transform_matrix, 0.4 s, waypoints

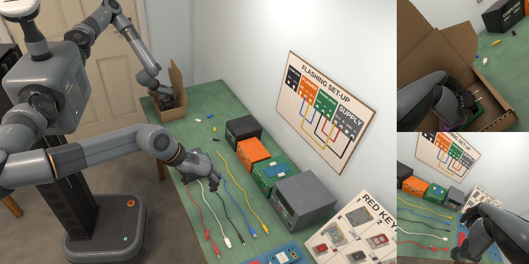R 562 -372 322, 1 0 -100, 100 -1 1, 59, tips 17 9 124, 27 85 125, 6 85 125, -16 85 121. L 427 350 59, 1 1 -100, -94 -34 -1, 33, tips 17 -21 123, 26 -69 125, 6 -72 125, -14 -64 121. Base. Camera 542 -871 990, 3 73 -68, 100 -4 0
right matrix: 0.011 1.000 0.009 0.562 1.000 -0.011 -0.003 -0.372 -0.002 0.009 -1.000 0.322; gripper: 0.059; thumb: 0.017 0.009 0.124; index: 0.027 0.085 0.125; middle: 0.006 0.085 0.125; ring: -0.016 0.085 0.121
left matrix: 0.336 -0.942 0.007 0.427 -0.942 -0.336 0.007 0.350 -0.004 -0.009 -1.000 0.059; gripper: 0.033; thumb: 0.017 -0.021 0.123; index: 0.026 -0.069 0.125; middle: 0.006 -0.072 0.125; ring: -0.014 -0.064 0.121
base: 0.000 0.000 0.000

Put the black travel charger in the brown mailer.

right matrix: 0.011 1.000 0.009 0.561 1.000 -0.011 -0.002 -0.373 -0.002 0.009 -1.000 0.322; ring: -0.016 0.086 0.121
left matrix: 0.337 -0.941 0.010 0.426 -0.941 -0.337 0.009 0.350 -0.005 -0.013 -1.000 0.034; gripper: 0.019; thumb: 0.017 -0.027 0.122; index: 0.026 -0.066 0.124; middle: 0.006 -0.069 0.124
